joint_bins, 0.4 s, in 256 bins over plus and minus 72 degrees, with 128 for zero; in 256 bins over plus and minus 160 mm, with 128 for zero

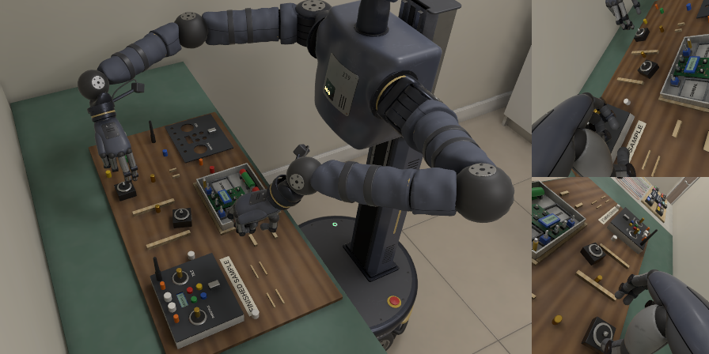R joints 88 26 -94 50 128 -72 -74, 648 -137 103, 0 1 -100, -2 100 1, 58, tips 15 11 124, 24 83 125, 6 83 125, -10 40 66, -22 39 59. L joints 131 66 -137 129 79 -40 30, 455 214 138, 0 0 -100, -81 59 0, 15, tips 17 -25 106, 17 -68 108, 6 -44 74, -10 -40 66, -21 -39 60. Torso joints 634. Base. Camera 764 894 1018, -32 -64 -69, -90 44 1

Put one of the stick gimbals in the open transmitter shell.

125 124 129 118 128 125 122 153 128 128 128 128 128 128 128 128 128 128 128 128 128 128 128 128 128 128 128 128 128 128 40 128 128 128 128 128 128 128 128 128 128 128 128 128 128 128 127 128 128 128
